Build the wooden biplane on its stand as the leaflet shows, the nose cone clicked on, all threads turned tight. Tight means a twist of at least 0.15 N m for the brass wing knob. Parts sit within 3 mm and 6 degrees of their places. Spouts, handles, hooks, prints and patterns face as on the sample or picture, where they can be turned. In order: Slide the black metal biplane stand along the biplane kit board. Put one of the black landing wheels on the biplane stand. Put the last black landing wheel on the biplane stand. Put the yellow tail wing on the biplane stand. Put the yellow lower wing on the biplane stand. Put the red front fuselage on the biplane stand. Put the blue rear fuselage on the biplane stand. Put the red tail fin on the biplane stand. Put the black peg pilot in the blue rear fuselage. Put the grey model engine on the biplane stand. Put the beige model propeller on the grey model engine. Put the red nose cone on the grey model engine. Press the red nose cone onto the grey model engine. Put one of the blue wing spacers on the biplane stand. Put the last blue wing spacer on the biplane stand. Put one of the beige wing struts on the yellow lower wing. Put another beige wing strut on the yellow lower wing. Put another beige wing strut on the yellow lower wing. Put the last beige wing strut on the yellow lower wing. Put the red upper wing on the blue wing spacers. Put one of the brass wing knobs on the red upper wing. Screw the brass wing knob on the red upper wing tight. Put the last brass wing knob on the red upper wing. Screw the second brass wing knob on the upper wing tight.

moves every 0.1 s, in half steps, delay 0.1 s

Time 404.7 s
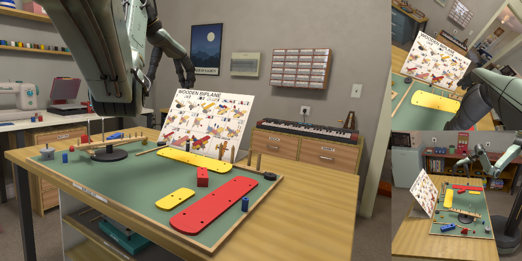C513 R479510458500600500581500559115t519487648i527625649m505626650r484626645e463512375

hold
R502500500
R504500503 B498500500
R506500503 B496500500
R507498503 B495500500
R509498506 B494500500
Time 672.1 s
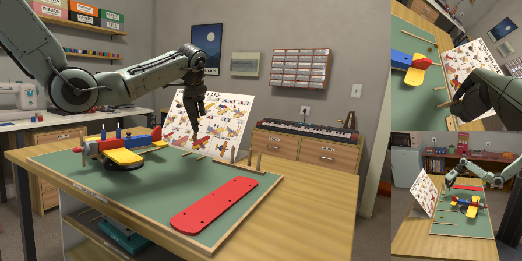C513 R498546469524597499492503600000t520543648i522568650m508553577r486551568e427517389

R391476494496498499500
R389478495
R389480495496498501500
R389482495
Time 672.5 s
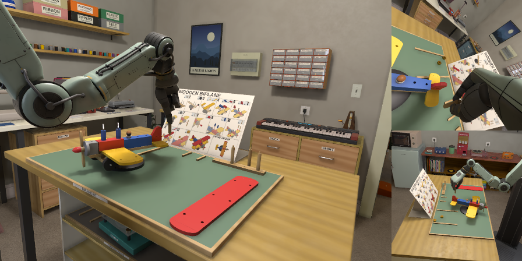C513 R474540468525597498491505599000t520543648i522568650m508553577r486551568e413524385

R389484497498498502500
R389488497500496502500
R388492499
R388496499502496502500
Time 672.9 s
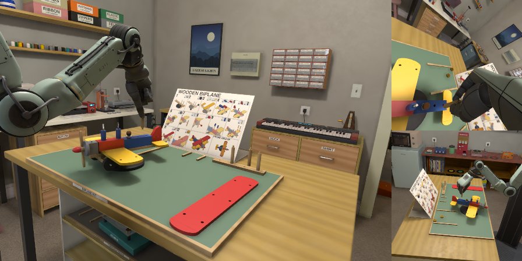C513 R450537467525597498489505599000t520543648i522568650m508553577r486551568e401528380

R390500500502494502500
R392504500501494504500
R392514502503494505500t502510497i501489497m500501499r500501499
R398524503505494505500
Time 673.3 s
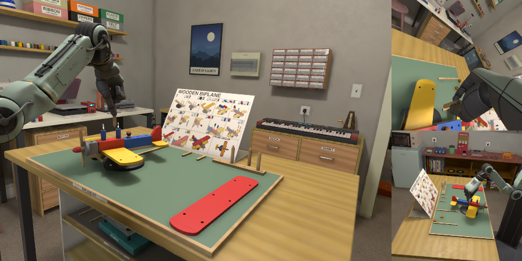C513 R425537467524597500485504599000t520543648i522568650m508553577r486551568e392530373

R420534501505494505500
R445540502503494505500
R473538501501496504500
R492528500
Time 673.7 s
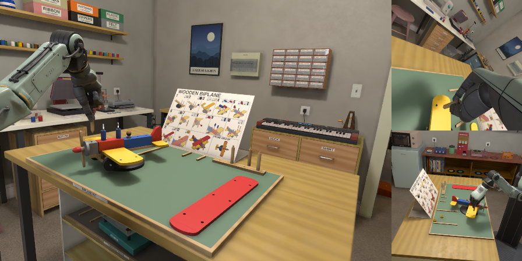C513 R409545468521598503481501598000t520543648i522568650m508554576r486552567e388532366

R500518500
R500510500
R500504500
hold
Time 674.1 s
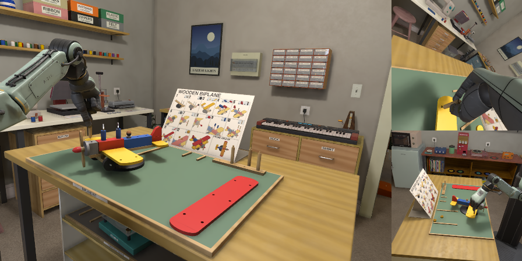C513 R409548468521598504481500598000t520543648i522568650m508554576r486552567e387532364

hold
R500500500
R500502500504500501500
R498504498506500501500
R498504498506500501500
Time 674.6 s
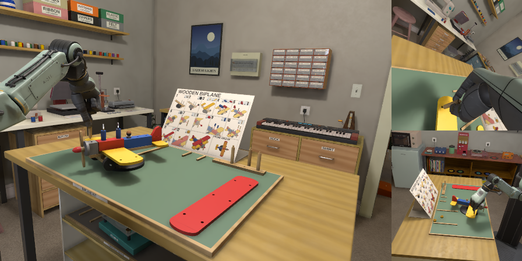C513 R409549468520598505481498598000t520543648i522568650m508554576r486552567e387532362

R498504498506500501500
R498504498504500501500
R500504500504500501500
R500506500
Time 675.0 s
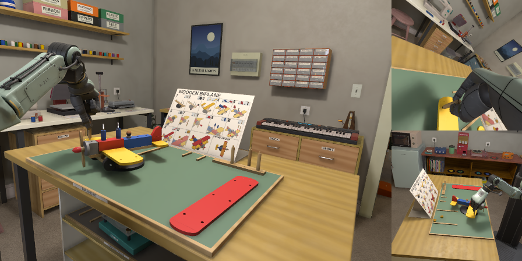C513 R409550468520598509481495598000t520543648i522568650m508554576r486552567e386532360

R498506498
R498508500
R500508500
R500506500
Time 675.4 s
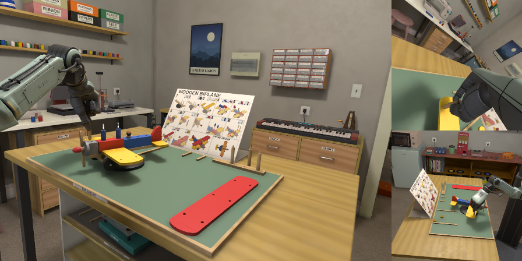C513 R409551468519598510481494598000t520543648i522568650m508554576r486552567e386532359

hold
hold
hold
Rt501505499i501495498
Rt500499500i500501500
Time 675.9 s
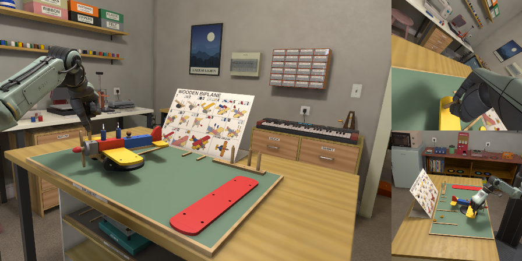C513 R409552468519598510481494598000t520542648i522568650m508554576r486552567e386532358

hold
Rt500499500
Ri500501500
Rt500499500
Rt500495500i499506500m500500501r500499501
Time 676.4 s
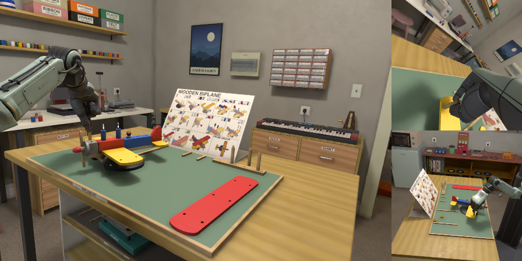C513 R409552468519598510481494598003t520541648i522570650m508554576r486552567e386532358

Rt500492500i499509500m500498505r500498506
Ri499507500m500496507r500497509
Rt500497500m500499505r500497508
Rm500500503r500499506
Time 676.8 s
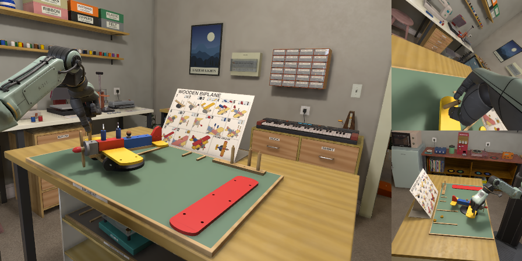C513 R409552468519598510481494598013t519533648i521578650m508551582r486549574e386532358

Rm500500503r500500504
Rm500500503
Rm500500503
Rm500500503
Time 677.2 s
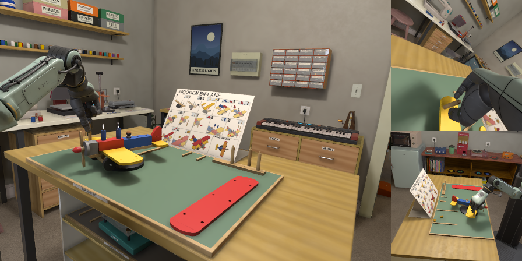C513 R409552468519598510481494598013t519533648i521579650m508551586r486548579e386532358

hold
Rm500501503
R498492500
R496478497
R510462502
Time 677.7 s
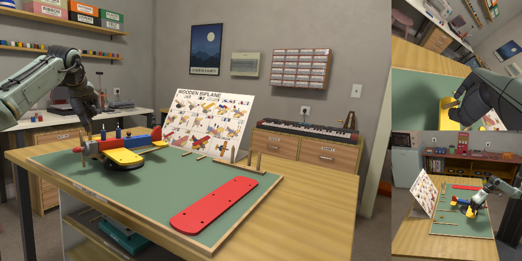C513 R408550468519598510481494598014t519533648i521579650m508552589r486548579e386532359

R533450510498502500500
R561456520496506499500
R589474525496510499500
R603490524496512499500
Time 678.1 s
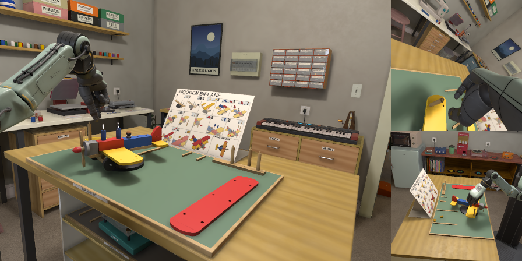C513 R421541471520598507485496599014t519533648i521579650m508552589r486548579e391531370

R606496522498514500500
R607498518498514498500
R605500514498516498500
R606504512498516498500
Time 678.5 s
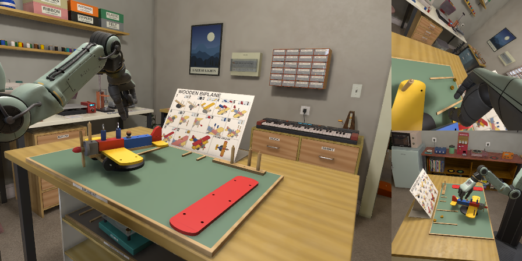C513 R445541475520598503496498600014t519533648i521579650m508552589r486548579e400528380

R606506508498516498500
R607504506498516498500
R607504504498516498500
R608506500498516498500
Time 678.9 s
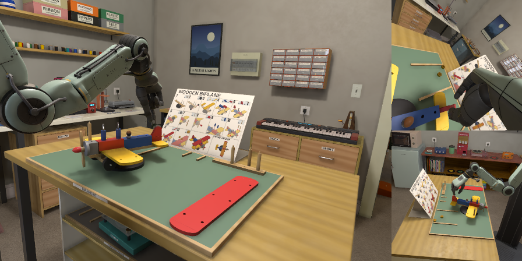C513 R469542476521598499508500600014t519533648i521579650m508552589r486548579e411524387

R606506498500516498500
R607508496500516498500
R607508494500516498500
R606508489500516498500
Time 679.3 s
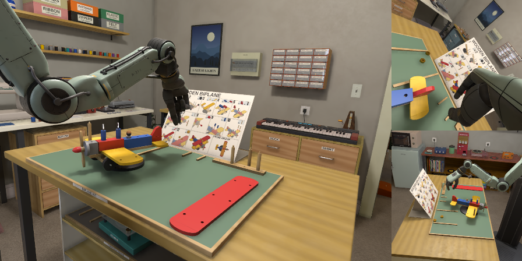C513 R490543475520598496518500598014t519533648i521579650m508552589r486548579e419520390

R606508487500516498500
R605510485500516498500
R605512483500514498500
R603516481500514498500
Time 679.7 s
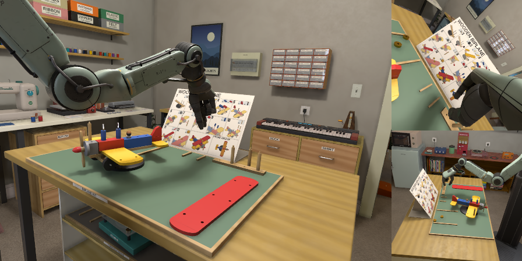C513 R516546471519598493531501595014t519533648i521579650m508552589r486548579e435511394

R602518476500514498500
R590526476500512498500
R571534479502508498500
R545534488503506496500
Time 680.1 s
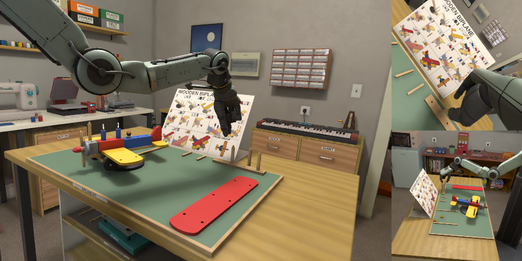C513 R535550466518598491539501592014t519533648i521579650m508552589r486548579e444503395

R519528495
R502520500
R498514500
R498508500
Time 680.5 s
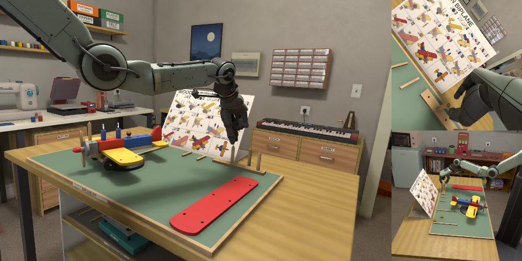C513 R539556465519598492541500591014t519533648i521579650m508552589r486548579e448501395

R500504500
hold
hold
R498502502
R498512500
